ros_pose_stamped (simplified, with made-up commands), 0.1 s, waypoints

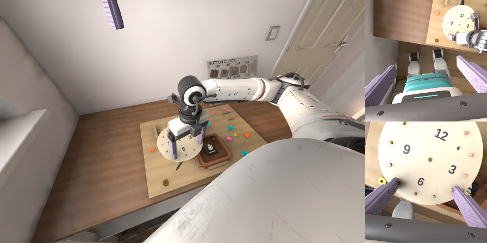R 347 -233 122, 0 0 -100, -5 -100 0, 115. L 340 -30 531, 0 0 -100, 0 -100 0, 128. Base. Camera 136 -49 542, 57 -43 -70, -60 -80 0
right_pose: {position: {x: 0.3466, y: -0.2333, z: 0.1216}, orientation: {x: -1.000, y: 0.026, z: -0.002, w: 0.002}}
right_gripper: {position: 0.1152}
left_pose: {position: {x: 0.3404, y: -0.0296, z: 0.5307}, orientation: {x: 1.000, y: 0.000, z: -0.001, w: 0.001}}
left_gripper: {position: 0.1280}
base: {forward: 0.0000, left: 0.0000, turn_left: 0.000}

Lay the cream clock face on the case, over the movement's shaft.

right_pose: {position: {x: 0.2854, y: -0.3164, z: 0.1204}, orientation: {x: -1.000, y: 0.026, z: 0.000, w: 0.001}}
right_gripper: {position: 0.1060}
left_pose: {position: {x: 0.3402, y: -0.0295, z: 0.5308}, orientation: {x: 1.000, y: 0.000, z: 0.000, w: 0.000}}
base: {forward: -0.0002, left: 0.0000, turn_left: 0.000}
